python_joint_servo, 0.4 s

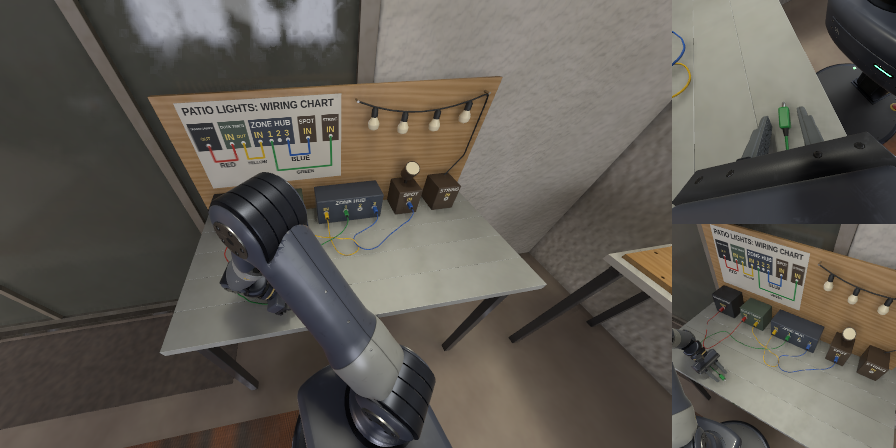R joints -36 46 98 153 -77 158, 354 82 17, -19 -68 -71, -96 27 0, 39. Torso joints 428. Camera 18 107 660, 67 -24 -70, -35 -94 -1
arm.servo_j([-0.630, 0.795, 1.708, 2.669, -1.336, 2.760])
arm.gripper.move(0.039)
torso.move(0.428)

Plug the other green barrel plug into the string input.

arm.servo_j([-0.630, 0.795, 1.707, 2.670, -1.336, 2.759])
arm.gripper.move(0.000)
